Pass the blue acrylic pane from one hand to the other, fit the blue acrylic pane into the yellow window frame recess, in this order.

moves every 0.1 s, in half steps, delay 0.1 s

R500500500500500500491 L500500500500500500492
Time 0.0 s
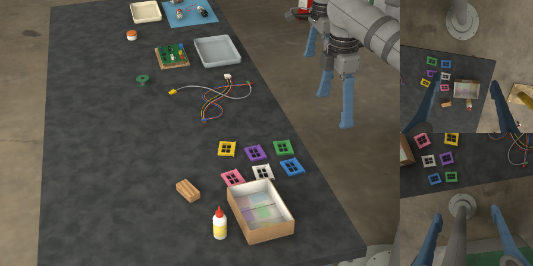C538 R578699583500600500479500598124e581649665 L574687508500600500521500402124e621639442

R498498497497502500500 L496504498500496500500
R494496492491504502483 L489510499502488499485
R489492486483508501500 L479522496503476498500
R483488478476510501477 L471530495506466498477
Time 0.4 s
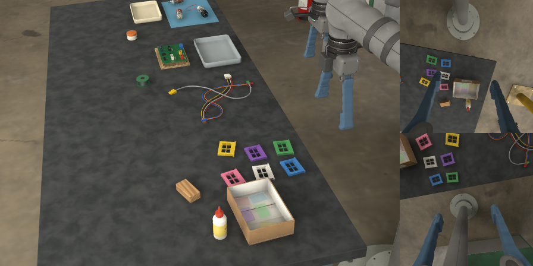C538 R578699582500600497481503598113e581650665 L573688508500600500525500403122e621639442

R479484473471512502500 L465536494506458498500
R478482472468514502491 L462540494506454498493
R478482472467514503500 L459540494506454498500
R476484470466516502491 L459542494508454497492
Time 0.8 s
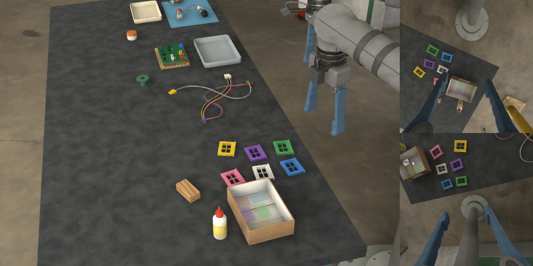C538 R575696577498598481488519597090e582655669 L567694507502600504547503412094e619644442

R476482470466516502500 L459542494508454497500
R476482470466514502492 L461542493508454497493
R476482470467514503500 L459540494506454498500
R476482470467514503491 L459540494506454498492
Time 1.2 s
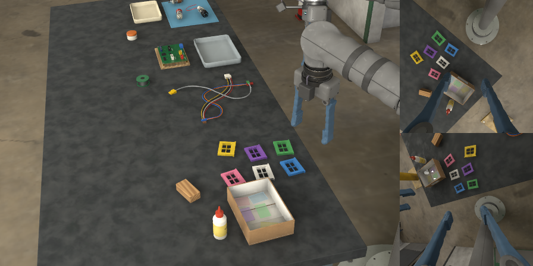C538 R571693572495592462496538593073e584662674 L560701506502600509569505428079e617650442

R476482470467516503500 L459540494506454498500
R478482472466514502492 L458540492506454498493
R478482472467514500500 L458540492506454498500
R478480472468514502491 L459542494506452498492
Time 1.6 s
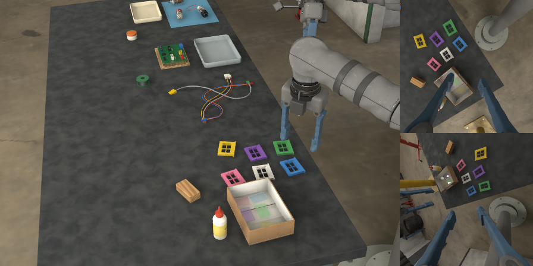C538 R567690567490584446503555584056e586669677 L553708505501599513586506450064e615656443

R475480471467516503500 L459540494508452497500
R476480470467516503493 L461542493508454497494
R476480473466514502500e515556509 L461540493506454498500
R478480472466514502500 L459540494506454498500
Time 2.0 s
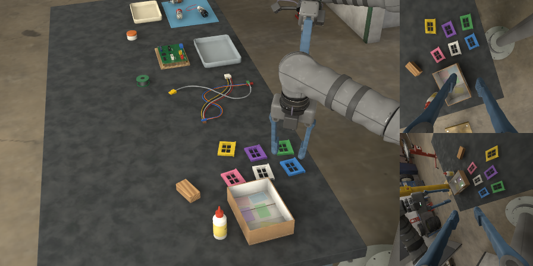C538 R563687562483572433509569572040e588676679 L546715504499599517597505475050e614662444

R476482473467514503500 L458540492506454498500e492542509
R476480473467516503500 L458542492506454498500
R476480473467516503500 L458542492506454498500
R476480473466514502500 L459540494506454498500
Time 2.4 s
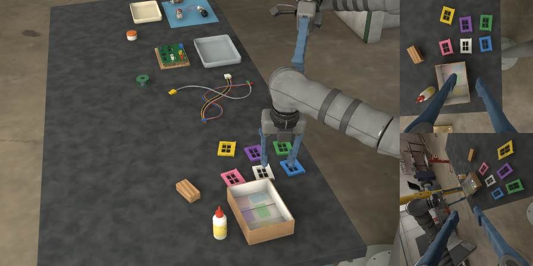C538 R559684558476558422514582556040e591685680 L539722502496598520600503503050e612668445

R476480473467514503500 L462538494506454498500
R477482475470514504500 L462536494506458498500
R484484480474512503500 L468530495506464498500
R488488484478508502500 L476526496504472499500
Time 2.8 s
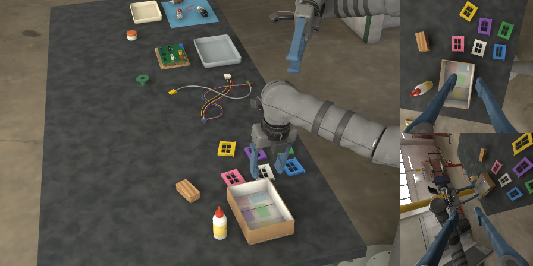C538 R555680553469542415517591539040e593694679 L533728501493597522596501528050e611674447

R490492490486506501500 L485516497503482500500
hold
L496504498500496500500
hold
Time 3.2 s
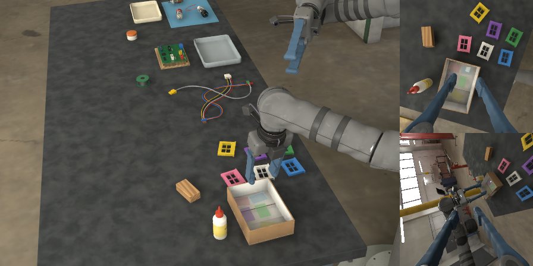C538 R553679552466535413517593531040e594698678 L530731501491597523593500538050e610676448

hold
hold
L498516507500500500478
L496536514500500500473
L495566522
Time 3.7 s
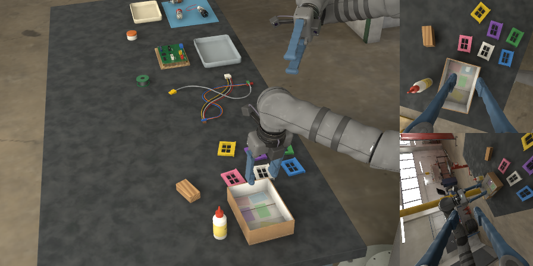C538 R553679552466535413517593531040e594698678 L530732501491597522592500539050e610677448

L493584526
L494586525
L495574519
L497558512
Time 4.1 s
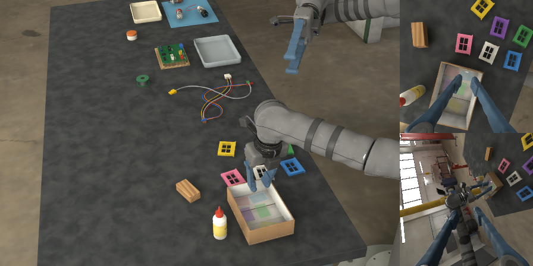C538 R553679552466535413517593531040e594698678 L529744505491597522592499539023e609683452

L499544506
L498532501
L500524500
hold
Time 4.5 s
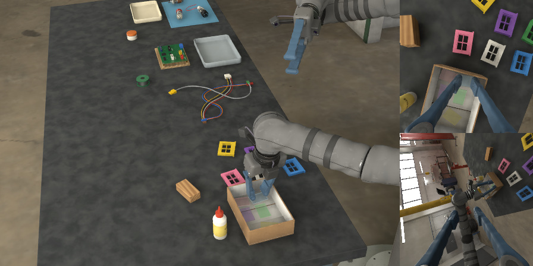C538 R553679552466535413517593531040e594698678 L529752506491597522592499539023e609687453

L500506500
hold
R500500500 L500504500500502500500
hold
hold
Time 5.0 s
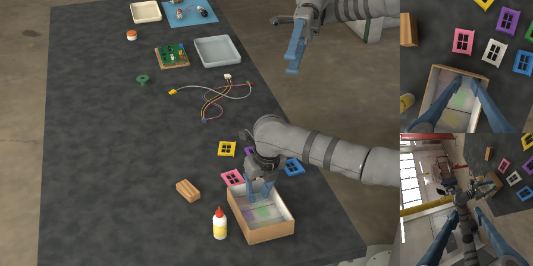C538 R553679552466535413517593531040e594698678 L529754506491597522592500538023e609688453

L500504500500500500500
L500502500500494500500
L500502497500486500500
L501502494500476500500
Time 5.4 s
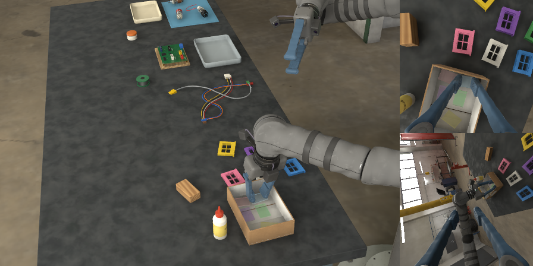C538 R553679552466535413517593531040e594698678 L529754506490597522592500539023e609688453

L501502494500466500500
L501502492500458500500
L501502492500454500500e514518492
L501502492500454500500
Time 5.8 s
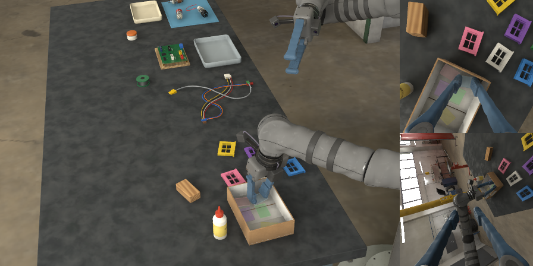C538 R553679552466535413517593531040e594698678 L529754505486597520582500557023e610689452

L501502492500454500500
L501502492500452500500
L500502490500452500500
L500502490500452500500
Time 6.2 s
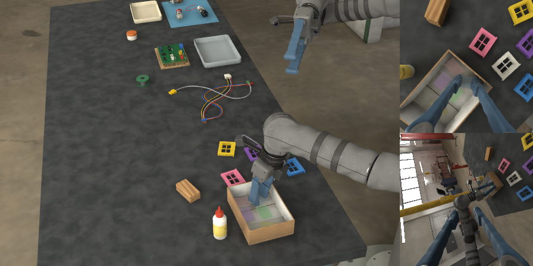C538 R553679552466535413517593531040e594698678 L529754504481597515564500577023e612692451

L500502490500454500500
L503502490500454500500
L503502490500454500500
L503502490500454500500
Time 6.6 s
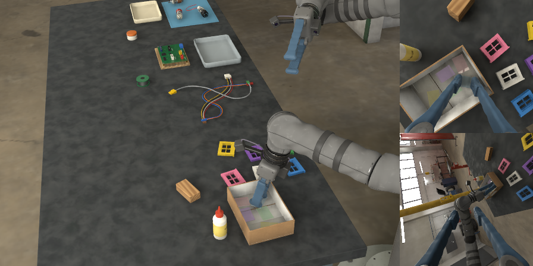C538 R553679552466535413517593531040e594698678 L529754502478597510541500591023e613693450

L501502492500454500500
L501502492500454500500
L501502492500454500500
L501502492500454500500e494496505
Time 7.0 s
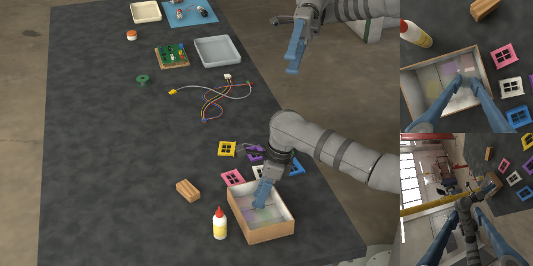C538 R553679552466535413517593531040e594698678 L529754501476597504515500599023e613694450

L501502492500454500500e491486505
L501502492500456500500e490476503
L501502492500458500500e488474501
L501502492500464500500e490476503
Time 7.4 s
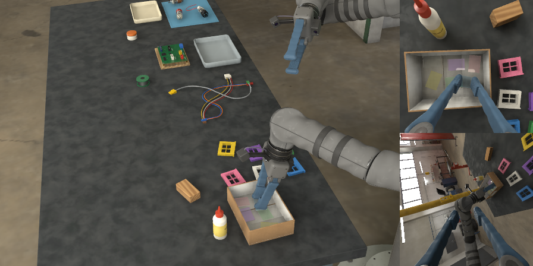C538 R553679552466535413517593531040e594698678 L529754499476597497489500599023e612692451

L502502493500472500500e490480503
L502500496499480498500e492484503
L502494499
L500492500501504502500
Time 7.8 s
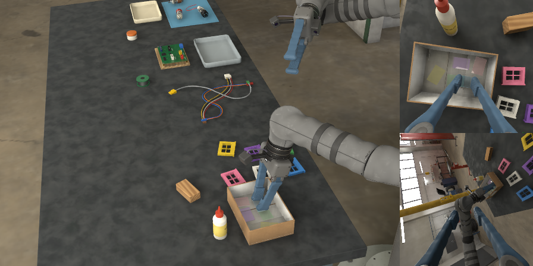C538 R553679552466535413517593531040e594698678 L530754498477597493472500596023e611688451

L498492501504522505500
L499494498505534506500
L499496498503542508500
L500496500503544508500
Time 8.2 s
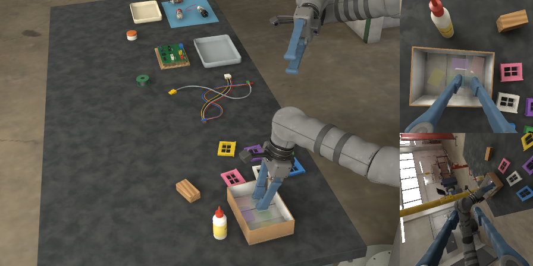C538 R553679552466535413517593531040e594698678 L529753498474597498484498599023e612688449

L500498500503546508500
L500498500506546508500
L500498500506546508500
L500496500506544508500
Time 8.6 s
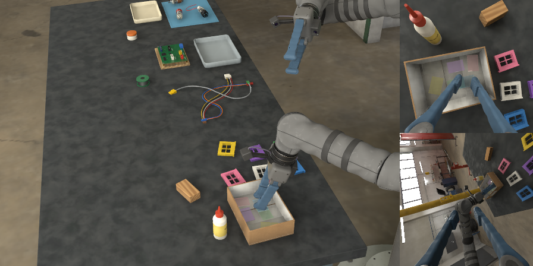C538 R553679552466535413517593531040e594698678 L529752498470595507511496599023e616688445

L500498500505544509500
L500498500505544509503
L501498502505546509500
L500496500505546506504
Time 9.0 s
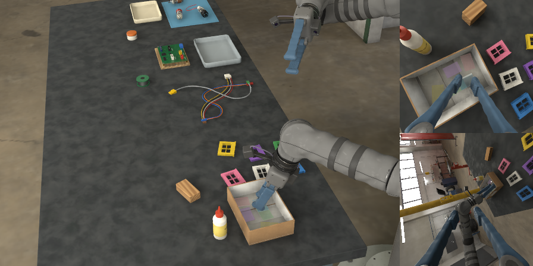C538 R553679552466535413517593531040e594698678 L529752499469593518537495593023e619689442

L500496500505546506500
L500498500506544508500
L501498502505544509500
L503498500505544509504
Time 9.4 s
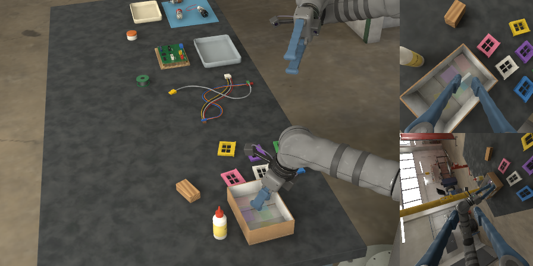C538 R553679552466535413517593531040e594698678 L530751499471591528561494579027e621689440

L502498499505546509500
L502498499506546508500
L502498499505546506500
L503496500503544508503
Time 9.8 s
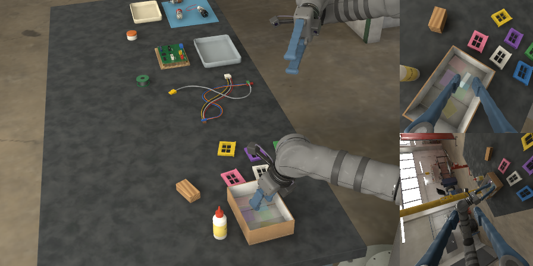C538 R553679552466535413517593531040e594698678 L530751498476589538580496560031e622689440

L503496500503544508500
L503498500505542509500
L500498500505540506500
L501498502504530505500
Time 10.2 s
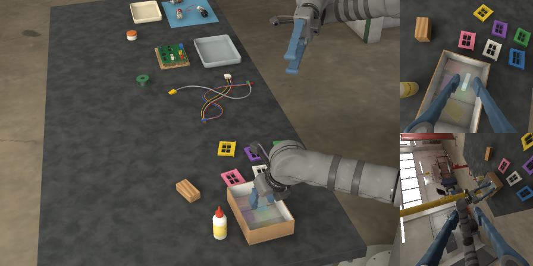C538 R553679552466535413517593531040e594698678 L530751498482587545592499538034e621689441

L500498500
hold
hold
hold
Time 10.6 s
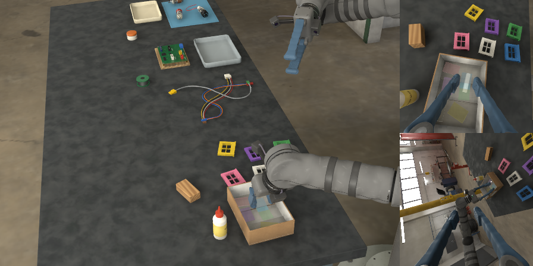C538 R553679552466535413517593531040e594698678 L530750498486586548596500529034e619688442

L502510499500504500500
L502518496500506500500
L502522496
L500518497
L500514500
